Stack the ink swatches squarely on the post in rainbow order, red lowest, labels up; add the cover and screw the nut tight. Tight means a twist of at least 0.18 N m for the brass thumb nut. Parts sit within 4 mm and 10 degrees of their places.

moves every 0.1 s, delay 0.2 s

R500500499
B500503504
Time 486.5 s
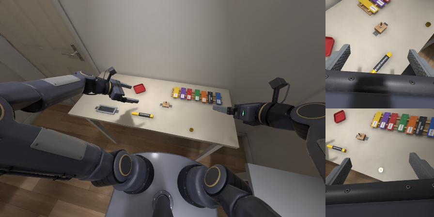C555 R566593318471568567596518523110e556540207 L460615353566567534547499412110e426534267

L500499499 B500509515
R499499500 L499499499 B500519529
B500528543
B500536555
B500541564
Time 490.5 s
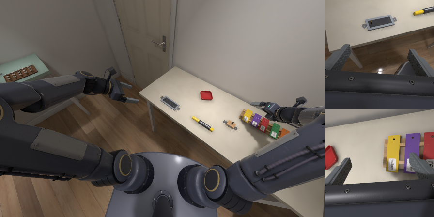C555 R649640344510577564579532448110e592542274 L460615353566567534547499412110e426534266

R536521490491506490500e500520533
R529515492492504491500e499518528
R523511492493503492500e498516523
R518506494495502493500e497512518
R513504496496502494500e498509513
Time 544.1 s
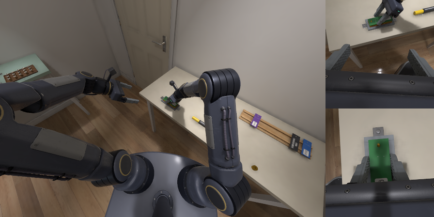C555 R510665383458584536565500576039e541558310 L460615353566567534547499412110e426534266

hold
hold
hold
hold
hold
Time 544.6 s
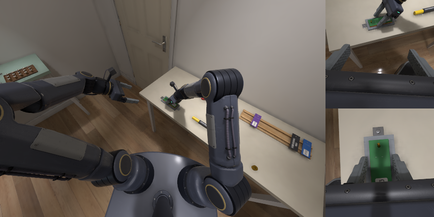C555 R510666383458583537565500576047e543558311 L460615353566567534547499412110e426534266

R501495498
R503488498
R508479496500501501500
R515473492500502501500
R531471487500504500500e511478478
R545476481500505500500e519478476
R555484477500509500500
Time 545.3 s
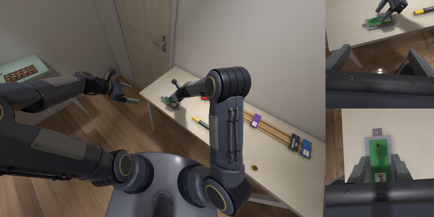C555 R515657381458582538567500574047e546550303 L460615353566567534547499412110e426534266

R561491475500512500500
R562497474500514500500
R563499474500515501500
R564500474501515500500
R563500474501515500500
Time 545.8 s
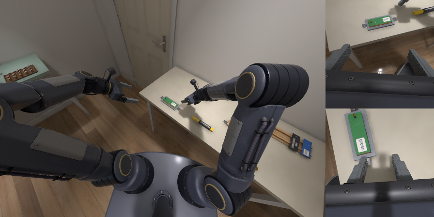C555 R542650371465582545579500562047e559542294 L460615353566567534547499412110e426534266

R561500474500515500500
R562500474500516500500
R562500474500515500500
R564500474500515500500
R562500474500515500500
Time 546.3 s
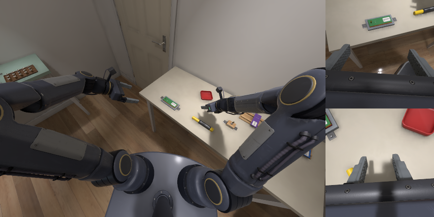C555 R575651358478581554593500537047e576539282 L460615353566567534547499412110e426534266

R563499473501516500500e512500490
R563499473501516500500
R562500474500515500500
R562500474500515499500
R562499474501515499500
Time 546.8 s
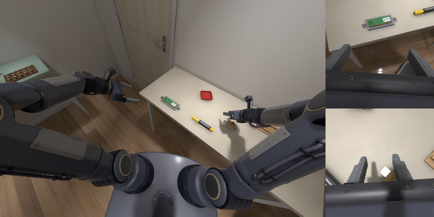C555 R613651343496581559600501506047e585540276 L460615353566567534547499412110e426534266

R563499473501516500500
R562499473500516500500
R563499472500516499500
R562499472501515499500
R562499472501515499500
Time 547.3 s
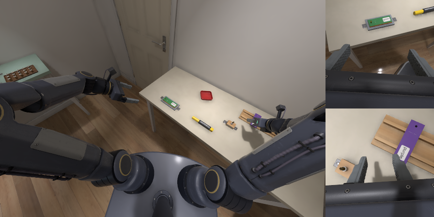C555 R643651332511580558598501481047e591543277 L460615353566567534547499412110e426534266

R563499472501516499500e520520513
R561499473501516500500
R561499473500515500500
R563499471500515499500
R561501472501513499500
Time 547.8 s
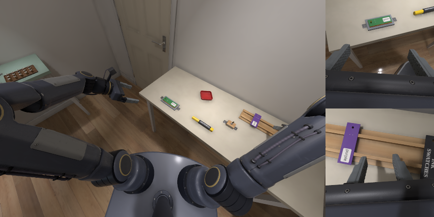C555 R676651318527580554589501454047e602552283 L460615353566567534547499412110e426534266

R559504473501510499500
R554507475500508499500
R543512481500505499500
R530516486
R517515492
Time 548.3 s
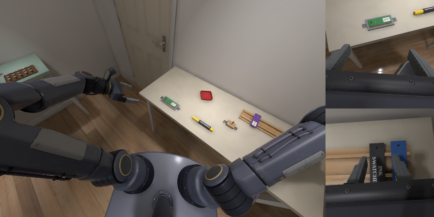C555 R711653303539580546576500436047e620573283 L460615353566567534547499412110e425534266

R507511497e506514501
R501505499
hold
R499499499
hold
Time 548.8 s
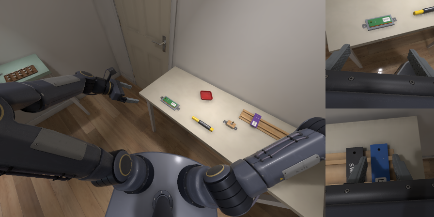C555 R718660300539579546576500435047e624580282 L460615353566567534547499412110e425534266

hold
hold
R498498500
R497498500
hold
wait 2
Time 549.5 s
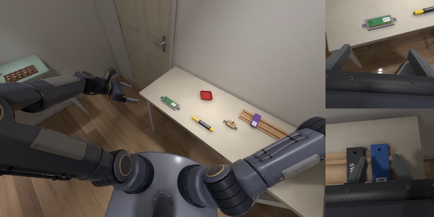C555 R717660301540579546576500435047e624580282 L460615353566567534547499412110e425534266

R499502499
R499506499
R499510499
R500512500
R500511500
R499507499
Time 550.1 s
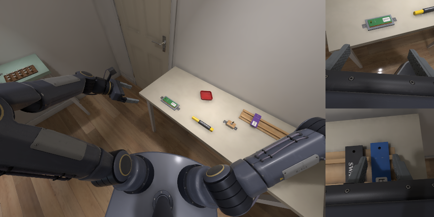C555 R717662301540579546576500435047e624581282 L460615353566567534547499412110e425534266

hold
hold
R499499499
R499499499500500500489
hold
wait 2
